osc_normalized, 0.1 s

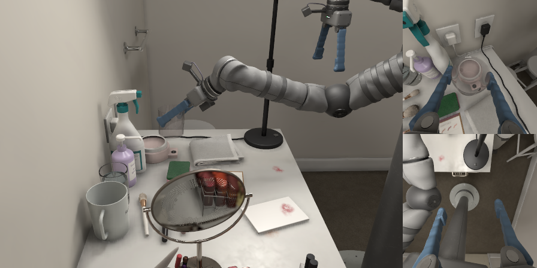R 340 0 303, 0 0 -100, 45 -89 0, 124. L 796 235 156, 75 -8 -66, -22 -97 -13, 83. Camera 431 1202 637, 24 -85 -47, -96 -27 0

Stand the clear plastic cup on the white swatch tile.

[0.000, 0.000, 0.000, 0.000, 0.000, 0.000, -1.00, -0.139, 0.046, -0.007, -0.022, 0.005, -0.026, -0.07]
